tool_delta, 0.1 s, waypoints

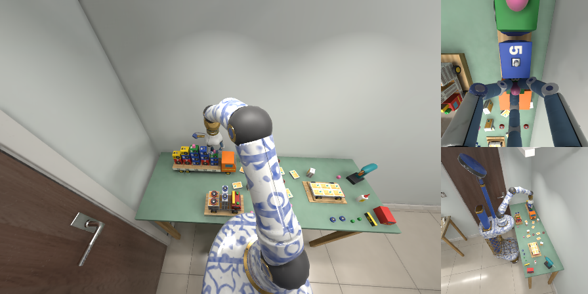R -36 626 518, 0 100 1, 54 -1 84, 13, tips 0 -12 145, 13 8 145, -14 8 145. Base. Camera 800, 0 75 66, 100 0 0

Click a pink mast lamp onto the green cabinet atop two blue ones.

R500500500501500501501t500498500i500501500m499500500 B500501500
